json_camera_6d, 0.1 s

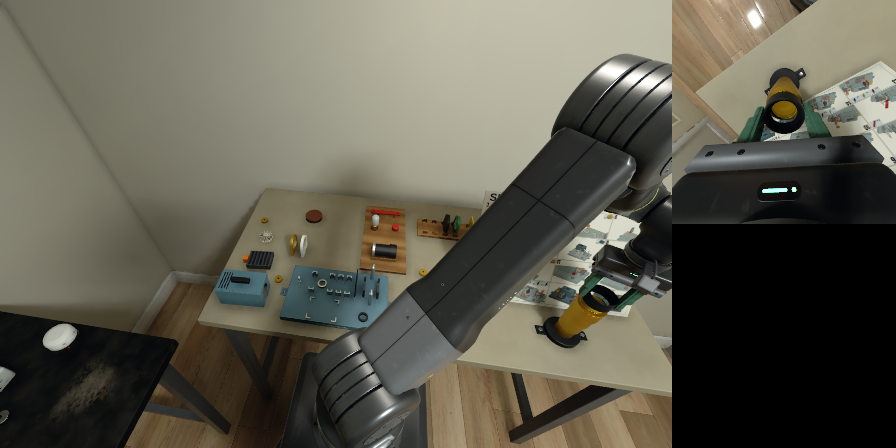R 578 159 658, 0 72 70, -82 -40 41, 54. Base. Camera 751, 0 -71 -70
{"arm": {"position": [0.578, 0.159, 0.658], "rotation": [-0.571, 0.575, -0.586, -0.821, -0.396, 0.412], "gripper": 0.054}, "base": [0.000, 0.000, 0.000]}

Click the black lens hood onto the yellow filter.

{"arm": {"position": [0.578, 0.167, 0.666], "rotation": [-0.571, 0.576, -0.585, -0.821, -0.396, 0.412], "gripper": 0.044}, "base": [0.000, 0.000, 0.000]}
